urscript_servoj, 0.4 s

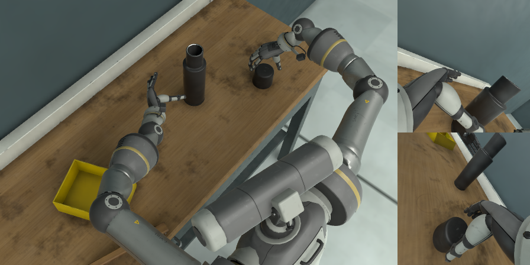R joints 105 86 -84 73 123 -66 -63, 587 -547 81, 0 0 -100, 74 67 0, 81, tips 13 -10 103, 18 89 104, 3 90 105, -11 90 102, -24 88 86. L joints 122 9 -114 81 -29 -18 -144, 730 -214 176, -4 -98 -21, -100 4 0, 81, tips 14 20 99, 19 -103 98, 3 -108 100, -12 -105 96, -27 -96 80. Torso joints 162. Camera 120 377 1288, 33 -40 -85, -75 -66 2
servoj([1.8354, 1.4928, -1.4627, 1.2703, 2.1451, -1.1584, -1.0943]) # right
rq_move(0) # right
set_thumb([0.013, -0.010, 0.103]) # right
set_index([0.018, 0.089, 0.104]) # right
set_middle([0.003, 0.090, 0.105]) # right
set_ring([-0.011, 0.090, 0.102]) # right
set_little([-0.024, 0.088, 0.086]) # right
servoj([2.1248, 0.1608, -1.9927, 1.4200, -0.5053, -0.3185, -2.5132]) # left
rq_move(0) # left
set_thumb([0.014, 0.020, 0.099]) # left
set_index([0.019, -0.103, 0.098]) # left
set_middle([0.003, -0.108, 0.100]) # left
set_ring([-0.012, -0.105, 0.096]) # left
set_little([-0.027, -0.096, 0.080]) # left
set_torso([0.162])

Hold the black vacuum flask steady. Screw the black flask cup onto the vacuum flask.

servoj([1.7668, 1.4792, -1.4839, 1.2525, 2.1936, -1.0921, -1.1630]) # right
servoj([2.0866, -0.0040, -2.0076, 1.2681, -0.4728, -0.3361, -2.5078]) # left
set_thumb([0.014, 0.019, 0.099]) # left
set_index([0.020, -0.104, 0.097]) # left
set_middle([0.003, -0.108, 0.101]) # left
